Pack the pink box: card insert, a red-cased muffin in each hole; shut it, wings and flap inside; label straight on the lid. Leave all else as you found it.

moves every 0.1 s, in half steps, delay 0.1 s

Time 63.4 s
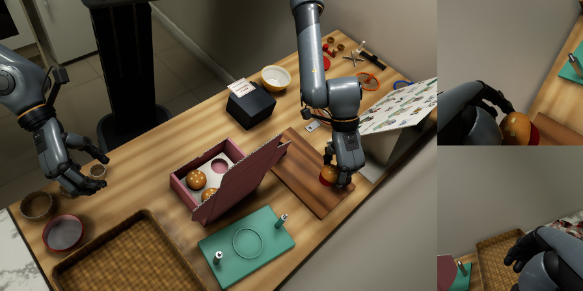C555 R458646331570571500501500400040t517519624i526575625m506575625r487540567e350599405 L597671357514599501468503595031t517486624i526421625m506457569r487459561e566600465

L428484570501468503500
L423492574501466503500
L423492574502464501500
L424492572502464501500
L425492568502464501500e506488523
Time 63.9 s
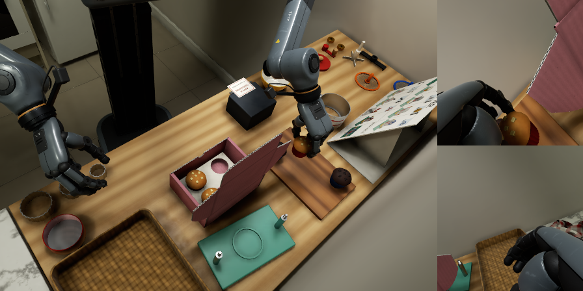C555 R458646331570571501501500400040t517519624i526575625m506575625r487540567e350599405 L578667376512599504440504580030t517485623i526421625m506457569r487459561e572595481

L427496560502464501500t500497500e502488508
L429498549502464501500e497496491
L432500539502464501500e492502476
L436500528502464501500
L437504519504464501500
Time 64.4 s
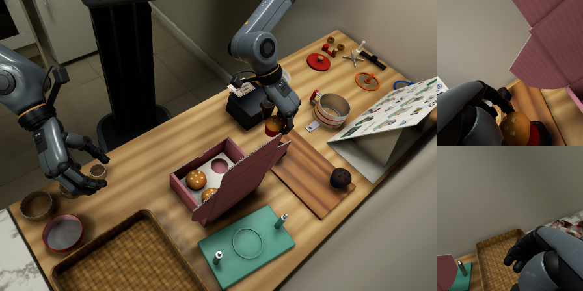C555 R458646331570571500501500400040t517519624i526575625m506575625r487540567e350599405 L559666389510599507417505555030t517485623i526421625m506457569r487459561e572594479

L440506508504464501500
L445508497502462501500
L448508488502464501500
L450510477502464501500
L453512469502464501500
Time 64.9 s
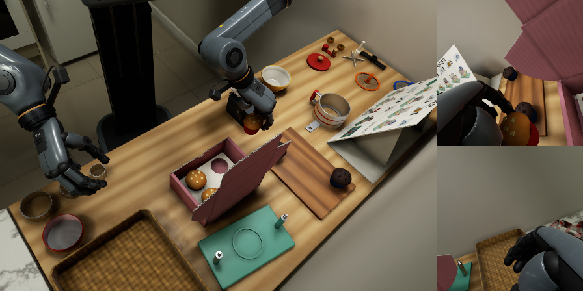C555 R458646331570571500500500400040t517519624i526575625m506575625r487540567e350599405 L544668387506599511402503521029t517485623i526422625m506457569r487459561e565599464

L456514462501464498500e449522428
L458516458501464498500e442510428
L459514456500466500500e436494429
L459512456500466500500e430484432
L459512456500466500500e425492439
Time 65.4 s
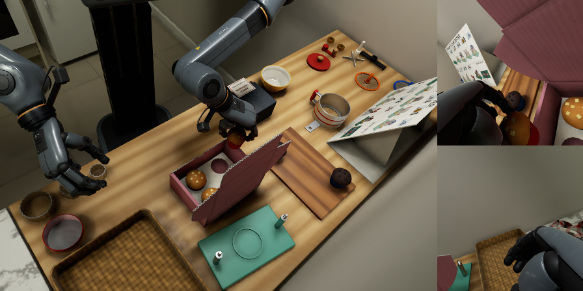C555 R458646331570571500500500400040t517519624i526575625m506575625r487540567e350599405 L532672375502599513401504487029t517485623i526422625m506457569r487459561e549600445

L463512459500468500500e426496449
L476508475498478499500e450500467
L492502490e484502492
Le498496499
hold
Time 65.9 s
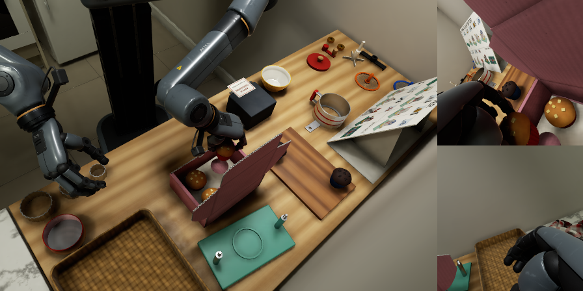C555 R458646331570571500500500400040t517519624i526575625m506575625r487540567e350599406 L528674370501599513403504475029t517485623i526422625m506457569r487459561e538600437

L501498503499500502500
hold
hold
L499520494
L498540492
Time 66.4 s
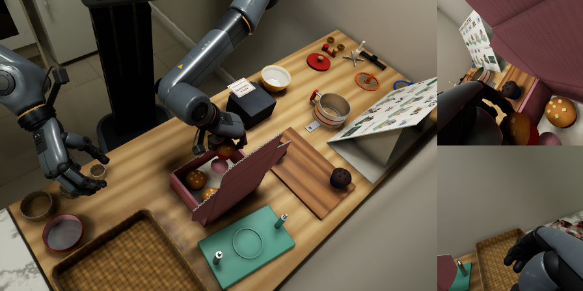C555 R458646331570571500501500400040t517519624i526575625m506575625r487540567e350599405 L528677370500599512403503474029t517485623i526422625m506457569r487459561e538601437

L498552496
L500552500
L500550500
L500544500t499497500i500504500
L500534500
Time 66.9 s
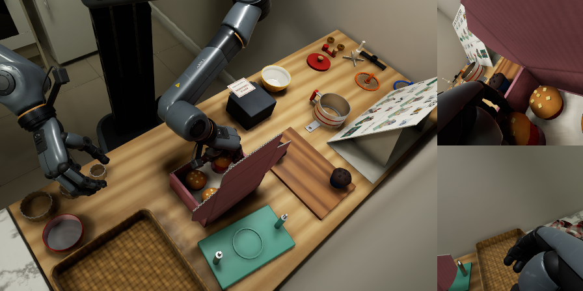C555 R458646331570571500500500400040t517519624i526575625m506575625r487540567e350599405 L528689369500599513403503474029t517485623i526422625m506457569r487459561e534609436

L500526500
L500522500
L499522502i500502500
Lt500499500i500501500
L500504500t500501500i500499500
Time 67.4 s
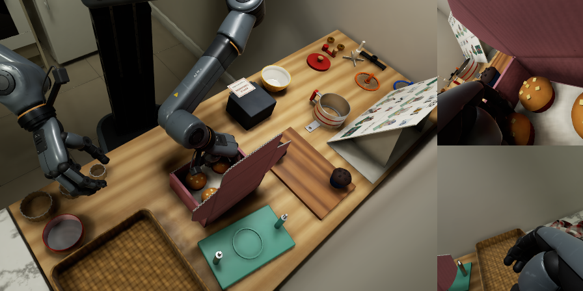C555 R458646331570571500500500400040t517519624i526575625m506575625r487540567e350599405 L528695370500599513403503474029t515485623i526422625m506457569r487459561e532613436

Lt500502500i500499500
Lt500502500i500498500
Lt500503500i500497500
Lt500505500i500495500m500500501r500500501
Lt501505500m500500503r500501503
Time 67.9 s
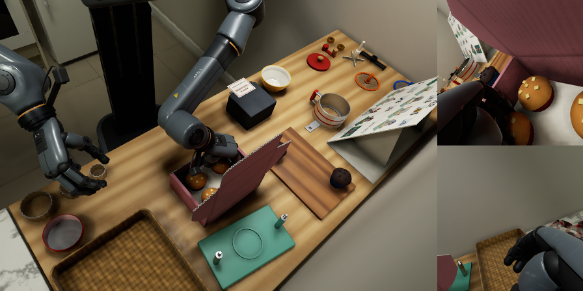C555 R458646331570571500500500400040t517519624i526575625m506575625r487540567e350599405 L528695369500599512403503475036t515490623i527417625m506457570r487459562e532613436

Lm500500504r500501504
Lm500500504r500501504
hold
hold
hold
L500468500m500500501
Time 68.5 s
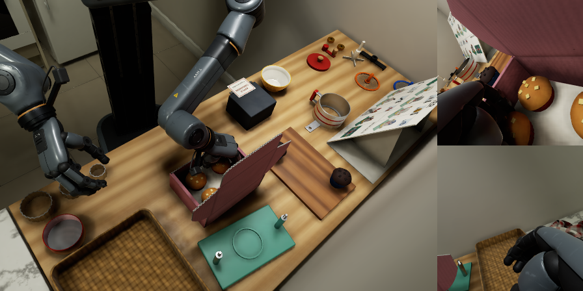C555 R458646331570571500501500400040t517519624i526575625m506575625r487540567e350599405 L528695369500599512403503475040t516492623i527416625m506457574r487460566e532613436

L500438500e518456502
L500424500
L501424503
L500424500
Re500498500 L500424500e509450504
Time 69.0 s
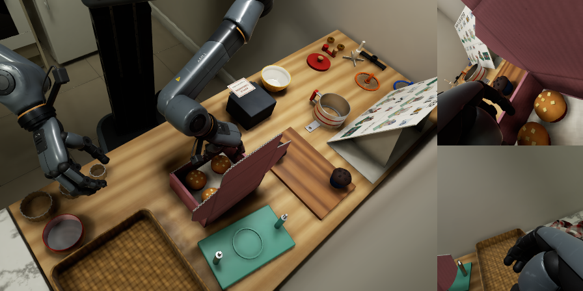C555 R458646331570571500501500400040t517519624i526575625m506575625r487540567e350599405 L527676369500599512403503475040t516492623i527416625m506457575r487460566e537602437

L500428500e498434499
L500434500e493430500
L499460502e494458501
hold
hold
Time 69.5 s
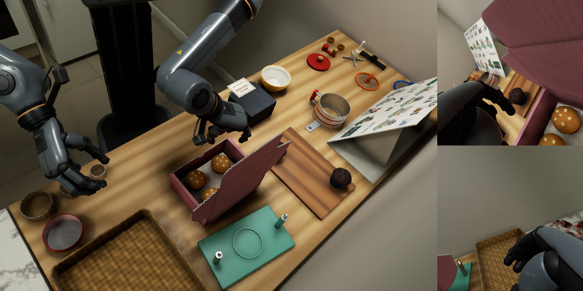C555 R458646331570571500501500400040t517519624i526575625m506575625r487540567e350599405 L527663369500599512403503475040t516492623i527416625m506457575r487460566e537589437

hold
hold
B500500501
B499500508
B497500522
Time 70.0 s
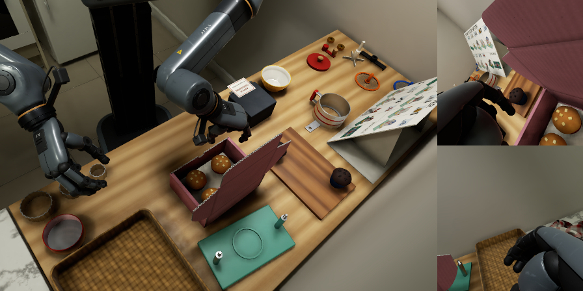C555 R458646331570571501501500400040t517519624i526575625m506575625r487540567e351599405 L527663370500599512403503474040t516492623i527416625m506457575r487460566e537589438

R503500502 L503498502 B496500539
L507498504 B494500554
R508498503500500500500 B493500564
L505500503 B492499570
R502498501 L501500503 B492499573
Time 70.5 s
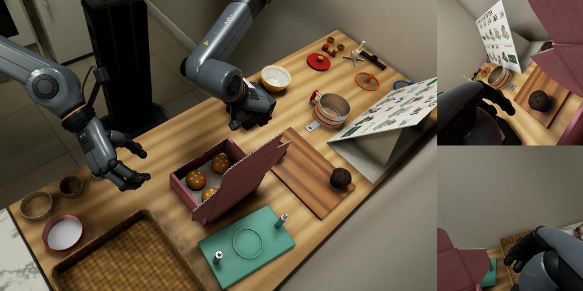C555 R491646340569571515521500402040t517519624i526575625m506575625r487540567e369599391 L551663392498599512410503456040t516492623i527416625m506457575r487460566e546589460

B491499572
B492499567
B493500558
R497500501 B495500546
B496500531
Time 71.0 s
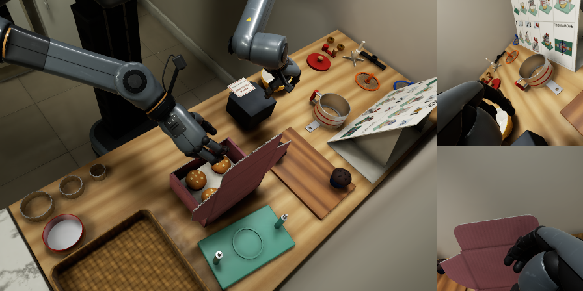C555 R524646360564571530543500410040t517519624i526575625m506575625r487540567e394599380 L570663424495599511423503436040t516492623i527416625m506457575r487460566e550589489

R495500497 L496500495 B498500516
R493500496
hold
hold
L500500500
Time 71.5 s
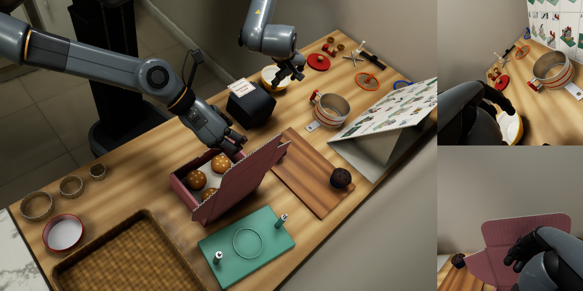C555 R527646362563571532545500411040t517519624i526575625m506575625r487540567e397599380 L572663427495599511425503434040t516492623i527416625m506457575r487460566e550589492

hold
hold
hold
hold
Li500498500m500500501
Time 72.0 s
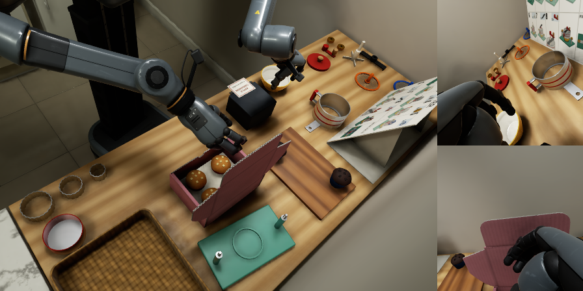C555 R527646362563571532545500411040t517519624i526575625m506575625r487540567e397599380 L572663427495599511425503434040t516492623i527416625m506457575r487460566e550589492

Lt501505501i501492501m500498513r500501506
Lt501513501i501488501m500484535r500496529
Lt501517499i502483499m500454546r498467551
Lt500515498i501489499m500446534r495438546
Li501492498m500455514r495439524
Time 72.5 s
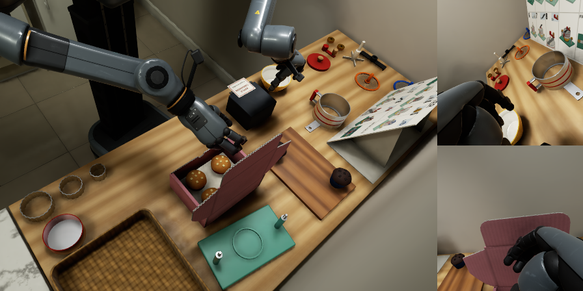C555 R527646362563571532545500411040t517519624i526575625m506575625r487540567e397599380 L572663427495599511425503434076t517507624i529399625m506429619r487445610e550589492

Lm500476501r497468504
Li500497499m500489499r499487498
Lr499494499
hold
Lm500499500
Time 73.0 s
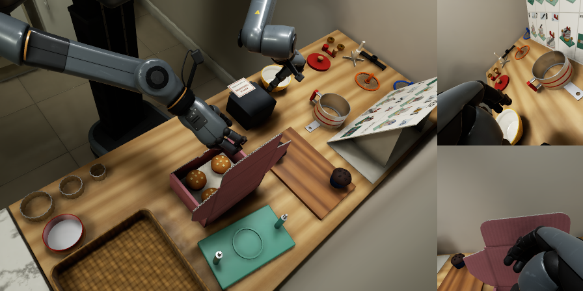C555 R527646362563571532545500411040t517519624i526575625m506575625r487540567e397599380 L572663427495599511425503434096t517513622i529394623m506393624r482393621e550589492

Rt500499500i500502500
Rt500491501i501509502m500506501r500499506
Rt500481501i502521501m500516501r500504529
Rt501478500i502523500m500523500r498533551
Rt501480498i502521497m500520500r495562546
Rm500514499r495560523
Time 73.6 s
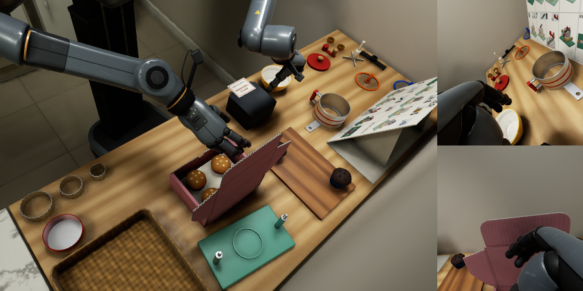C555 R527646362563571532545500411081t517499625i528598626m506594626r486555610e397599380 L572663427495599511425503434096t517513622i529394623m506393624r482393621e550589492

Rt500491498m500510499
Rm500506499r499514498
hold
Rm500499500r500501500 Lt500499500m500501500
R493484493487498506500t500505501i499494501m500494500r501493500 L488502490497512498500t500494502i499506501m500507500r501506500
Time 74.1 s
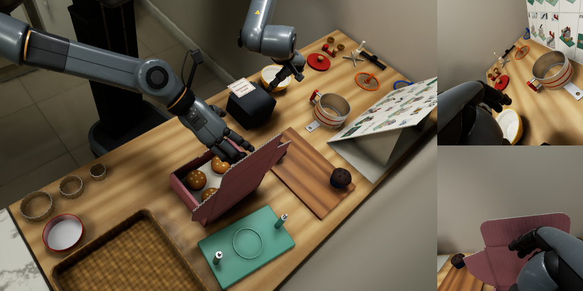C555 R527646362563571532545500411096t517487622i529606623m506607625r482606621e397599380 L572663427495599511425503434096t517513622i529394623m506393624r482393621e550589492

R482458481469496515500t500511502i499489501m500488500r501489500 L467506474489530495500t500489501i499511501m500512500r501512500
R474440471458496520500t500511501i499489501m500488500r501489500 L453510462483540493500t500485501i499511501m500513500r501511500
R471436467452496521500t500512500i499488500m500488500r501489500 L450510463481542492500t500487500i499512500m500513500r501511500
R479436460451496523500t500511500i499488500m500488500r501489500 L451508461481544492500t500488500i499512500m500512500r501511500
R488436449450496525500t499512500i499489500m500488500r501489500 L453510459481544492500t500488500i499511500m500512500r501511500e501490503
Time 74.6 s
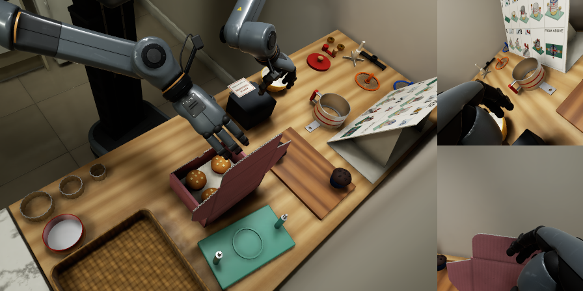C555 R521633352548588504551476417068t517504624i527588625m506589625r484589621e395590381 L561665417503600498407502463067t517495623i527412625m506412624r484410621e551588494

R504444436454494523500t499514500i499489500m500488500r501489500 L454512458481542492500t500488500i499512500m500512500r501511500
R523454422458494520500t500512500i499488500m500488500r501488500 L454512460483542493500t500489500i499512500m500512500r501512500
R533480431469498515500t500510500i499488500m500488500r501488500 L454512460483544493500t500490500i499512500m500512500r501512500
R538514460483500508500t500509500i499495500m500495500r500494500 L455512459481544492500t500491500i499505500m500505500r501511500
R529526485t500502500i500495500m500495500r500495499 L454512460481544492500t500498500i499505500m500505500r501506500e502506501
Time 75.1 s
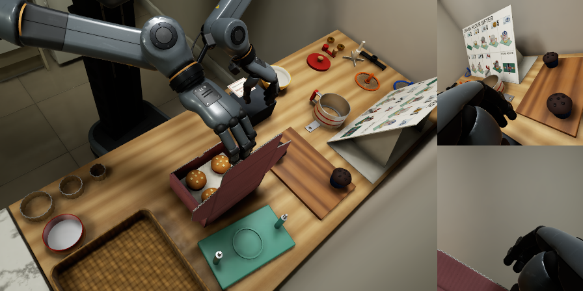C555 R525624336534591477559460430036t517519624i526572625m506572625r485573621e405593378 L550668406506598482400506499035t517480624i526428625m506429624r485426621e551588494

Rt500503500 L455512463483542493500t500498500r500504500e502506501
R501502503t500501500m500499500 L454510460480542494500t500501500i500502500m500501500e503512502
Rt500505499i500497499m500499499r500499500 L453510459480544494500t500496499i500503499m500501500e501518498
Rt500501500i500499500m500499500 L455510459481544492500t500498500i500501500e501518498
Rt500501500i500501500 L458512458481544492500t500497500i500502500e501520498
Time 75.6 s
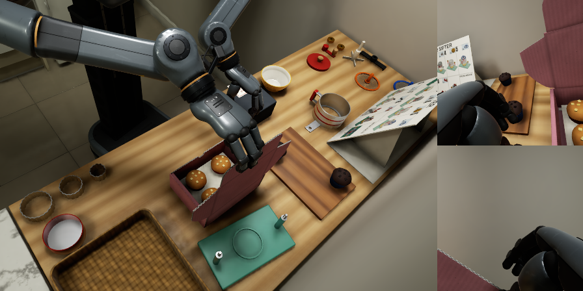C555 R527627335534591475559459430028t517524623i525568624m506569624r485570621e406594377 L537671395501593464408515537028t517476623i525432624m506431624r486432621e551591493

L458514458481544492500t500498500i500502500m500501500
L457512460481542492500t500499500i500499500
Rm500501500 L457510460482542495500
L458510458482544495500e499540497
L470508469484532495500m500499500e498532499
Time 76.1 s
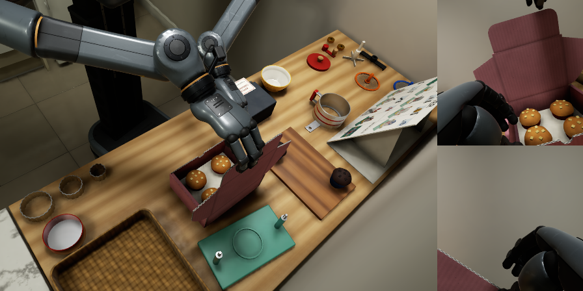C555 R527627335534591476559459430028t517524624i526569625m506569625r485569621e406594377 L524674383490587451432530567025t517474623i525432625m506432624r486432621e551600492

Re497492501 L488504485492514497500
hold
hold
hold
hold
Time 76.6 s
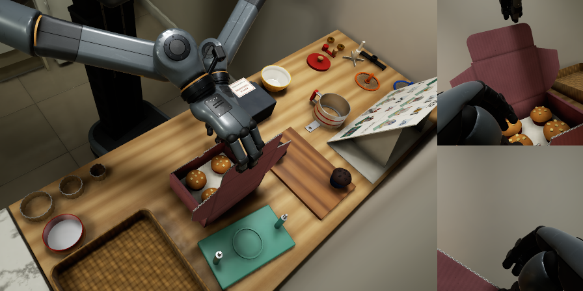C555 R527627335534591476558459430029t517524624i526569625m506569625r485569621e406593377 L521675380486584448440534572026t517474623i525432625m506432624r486432621e551602492

hold
R503498499
hold
hold
L501502498
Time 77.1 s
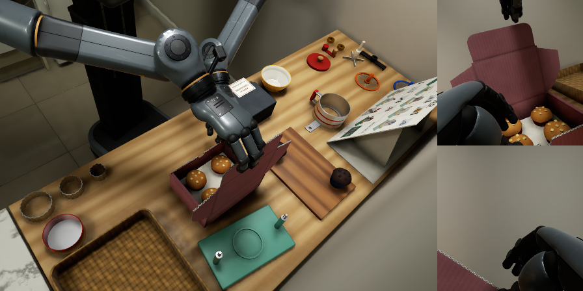C555 R528627335534591476559459430029t517524624i526569625m506569625r485569621e407593377 L522675380486584448439534572026t517474623i525432625m506432624r486432621e551602492

L498516496
L494532494
L493540493
R500504500502500501500t500501500i500499500m500499500 L491542492t500498500i500503500m500503500r500504500
R500528500507500507500 L494540491t500496500i500505500m500505500r501506500
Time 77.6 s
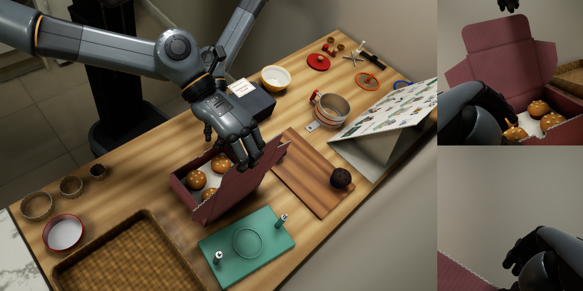C555 R528628335534591477559460430028t517525624i526569625m506569625r485569621e407593377 L520684378486584448440534572024t517473623i525433625m506433624r486434621e548609491

R501554498514500512500r500499500 L494534491t500496500i500505500r501506500
R502562497517500514500 L496522495t500496500i499505500m500505500r501506499
R502558497517498514500r500498500 Lt500496500i500505500m500505500r501506499
R506548499516498513500t500504499i500497499m500499499 Li499505500m500505500r501506500
R507540500513500513500t500502500i500498500m500498500 Lt500496500i499506500m500505500
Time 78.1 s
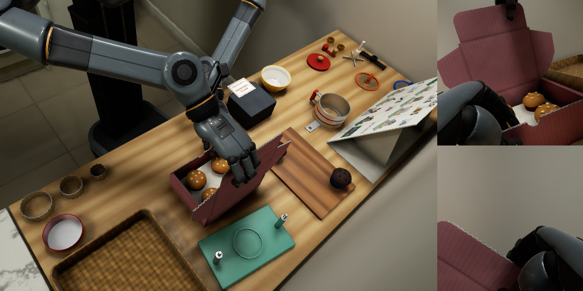C555 R528642334523597490563477426026t517526623i525568625m506568624r486568621e412596376 L520688377486584448439534572011t517468623i525440625m506440625r487443621e547614490

R511536502513500513500t500502500m500499500r500498500 Lt500496500i499506500m500505500r500505500
R515532503514500512500t501505499i500498500m500498500r500497500 Lt500496500m500505500r500505500
R518526502512500510500t500502500m500497500 Lt500496500i500501499m500505500
R519520503511500509500t500502500m500499500 Lt500496500m500504500
R512510503t500499501i500499500m500499500 Lt500496500
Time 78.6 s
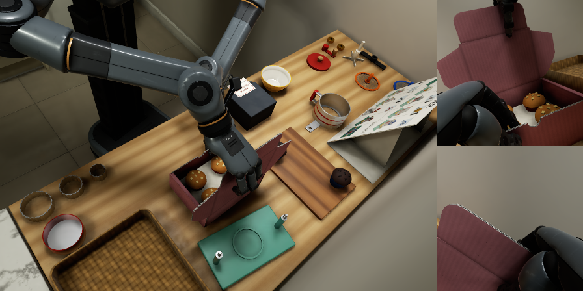C555 R532650335512599502565493424019t517530623i525565624m506565624r486565621e421599375 L520688377486584448439534572001t517463624i524443625m506447625r487448621e547614490

R504502501502500501500t500501500 Lt500498499i500505499m500501499r500502499
Rt500505499i500497500m500498500 Lt500494497i499508498m500502498
Rt501510497i500495499m500496499 Lt501491496i499509497m500504497r500503499
Rt500499500i500501500m500499500 Li499507498r500502499
Lm500502499
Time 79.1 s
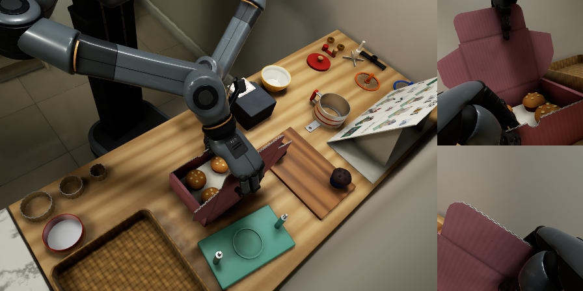C555 R532651335512599503565494424013t517534622i525562624m506563624r486564621e422599375 L520688377486584448440534572000t517462623i524445625m506447624r487449621e547614490

Rt499493502i500503501 L499500502
R499498502t500497501
hold
L499500502
hold
L499500502
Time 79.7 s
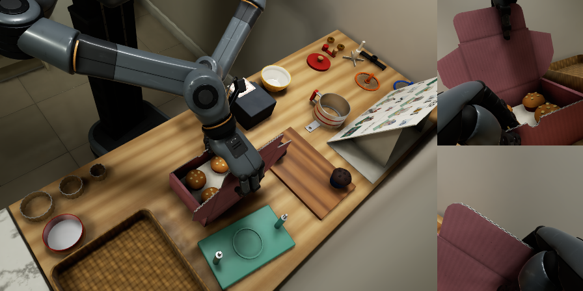C555 R532650336512599503565494424018t517529624i525564625m506564624r486564621e422599375 L519688377486584448440534572000t517462623i524445625m506447624r487449621e547614490

R500502500497500498500
R500506500493500496500
R499508502488500490500
R498504503483500486500e476506501
R495502504479500484500
R495502504476500482500t500501500
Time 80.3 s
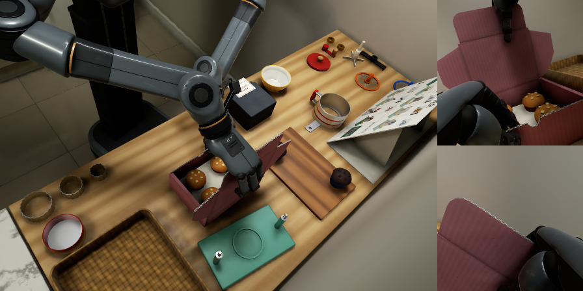C555 R532651335520598492564481425019t517528624i525564625m506564624r486564621e417601376 L519688377486584448439534572000t517462623i524445625m506447624r487449621e547614490

R496504502476500482500t499501500i500501500m500501500r500501500
R496506502478502483500
R497508501478502483500t499500499i500502500m500503500r500502500
R497512501477502485500
R498516499478502486500t499499499i500504500m500504500r500504500
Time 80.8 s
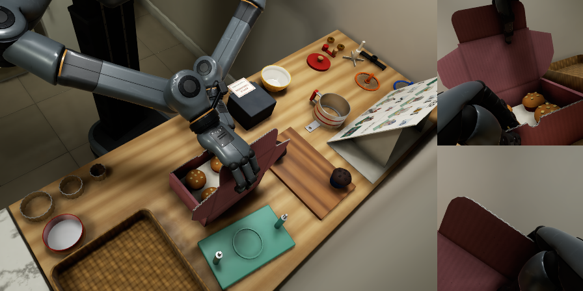C555 R532651336536588470558454433025t517525624i525566625m506566624r486566621e411608377 L519688377486584448440534572000t517462623i524445625m506447624r487449621e547614490

R498520496481502490500
R499524494482504491500t499497500i500505500m500505500r500505500
R499526494482504491500t500497500e502528504
R499530494484504492500t500495500i500505500m500505500r500505500
R500530493486506493500m500504500
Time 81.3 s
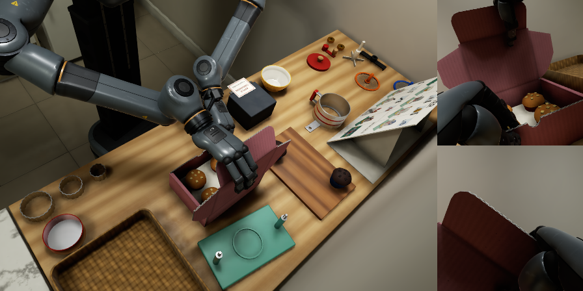C555 R531652335542579456552439440033t516522623i526571625m506571624r485572621e410614378 L519688377486584448440534572000t517462623i524445625m506447624r487449621e547614490

R500528493487506494500t500496500i500504500m500504500r500504500
R499524494487504494500t500496500i500504500m500504500r500504500
R497522493487504494500t500496500i500504500m500504500r500504500
R497518493489506495500t500496500i500504500m500504500r500504500
R497518493488506497500t500496500i500504500m500504500r500504500
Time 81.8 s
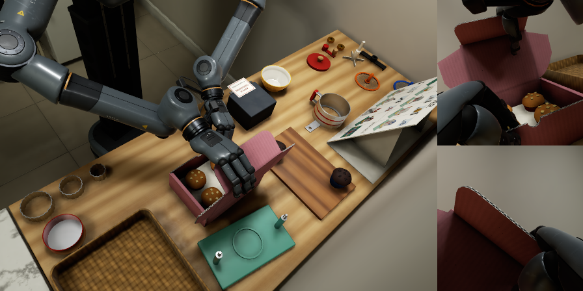C555 R531657334544571445546429446047t516515623i526578625m506579624r485578621e411620379 L519688377486584448440534572000t517462623i524445625m506447624r487449621e547614490

R499516494491504496500t500495500i500505500m500505500r500505500
R499514494492504497500m500503500
hold
hold
hold
